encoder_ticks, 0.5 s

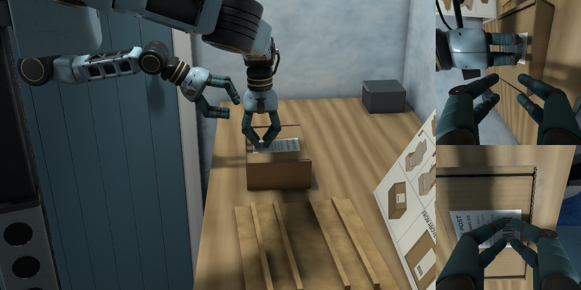R joints 68 13 -102 70 74 -68 -95, 476 -32 91, 1 0 -100, -93 38 0, 6, tips 18 -11 131, 19 11 131, -19 11 131, -19 -11 131. L joints -21 10 -29 122 -12 -46 12, 426 48 164, 75 -30 -59, -55 22 -81, 27, tips 19 22 131, 19 -22 131, -19 -22 131, -19 22 131. Torso joints 869. Base. Camera 0 -1131 610, 29 87 -40, 94 -33 -5
2826,2192,892,2850,2892,1275,971,6,18,-11,131,19,11,131,-19,11,131,-19,-11,131,1811,2158,1716,3434,1915,1528,2181,27,19,22,131,19,-22,131,-19,-22,131,-19,22,131,869,0,0,2048

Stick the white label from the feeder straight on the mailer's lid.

2826,2195,896,2857,2890,1271,974,6,18,-12,132,19,11,131,-19,10,132,-19,-11,131,1812,2157,1716,3432,1916,1528,2181,28,18,22,131,19,-22,131,-19,-22,131,-19,23,131,869,0,0,2048
